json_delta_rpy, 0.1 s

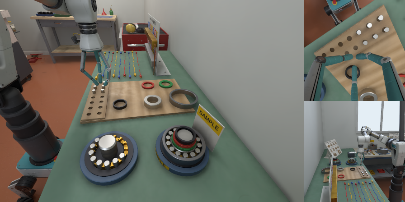R 458 -20 955, 0 -1 -100, 82 57 0, 19, tips 0 -11 200, 9 5 200, -23 14 200. Base. Camera 657 -576 1270, 5 80 -60, 100 -4 3

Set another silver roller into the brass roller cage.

{"arm": {"position": {"x": -2.6, "y": 6.6, "z": -14.4}, "rotation": {"roll": -0.1, "pitch": -0.3, "yaw": 0.3}}}
